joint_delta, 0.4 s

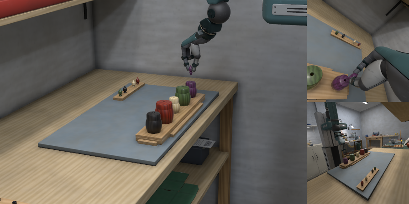R joints 27 59 126 -42 0, 449 -185 144, 0 0 -100, 89 -46 0, 3, tips 15 34 124, 16 59 125, 7 45 63. Torso joints 844. Base. Camera -90 1494 623, 36 -88 -33, -93 -37 -2

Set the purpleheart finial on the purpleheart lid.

R500542473485500497t501507498i501493498m500500500 B500500500
